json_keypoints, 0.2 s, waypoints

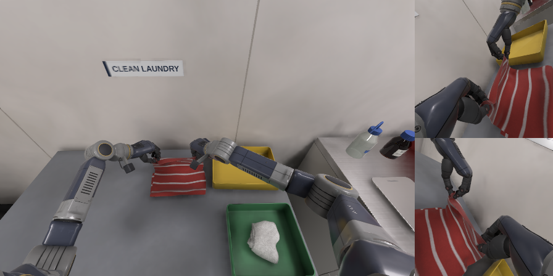R 596 50 122, 19 14 -97, 77 60 23, 0, tips 13 40 125, 21 51 126, 4 51 126, -13 47 122, -27 49 109. L 582 233 120, 17 -15 -97, -72 65 -23, 0, tips 16 -43 122, 21 -58 125, 4 -57 124, -13 -54 122, -28 -56 110. Base. Head 0 44. Camera 117 1 706, 72 0 -70, 0 -100 0
{"right": {"points": [573.5, 33.6, 238.3, 588.1, 44.1, 119.2, 603.5, 56.1, 123.9], "thumb": [13.1, 40.3, 124.8], "index": [20.8, 50.9, 125.8], "middle": [3.7, 51.3, 126.1], "ring": [-12.6, 47.4, 121.8], "little": [-27.1, 49.1, 109.2]}, "left": {"points": [561.0, 251.0, 237.3, 574.4, 239.2, 118.2, 588.9, 226.2, 122.8], "thumb": [15.8, -43.1, 122.1], "index": [20.5, -57.8, 124.9], "middle": [4.2, -56.6, 124.1], "ring": [-12.5, -53.6, 121.8], "little": [-27.7, -55.6, 109.5]}, "base": [0.0, 0.0, 0.000], "head": [-0.001, 0.766]}

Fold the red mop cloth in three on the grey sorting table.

{"right": {"points": [547.5, 33.9, 221.0, 560.9, 43.6, 101.7, 576.3, 55.6, 106.1], "thumb": [16.6, 59.3, 117.4], "index": [19.8, 40.2, 121.0], "middle": [4.3, 45.5, 123.4], "ring": [-12.6, 47.7, 121.9], "little": [-27.8, 49.6, 109.1]}, "left": {"points": [537.0, 249.0, 220.8, 549.2, 238.1, 101.5, 563.6, 224.9, 105.9], "thumb": [16.8, -50.9, 118.8], "index": [20.5, -50.5, 122.5], "middle": [4.3, -55.0, 123.4], "ring": [-12.5, -53.5, 121.8], "little": [-27.6, -55.6, 109.5]}}
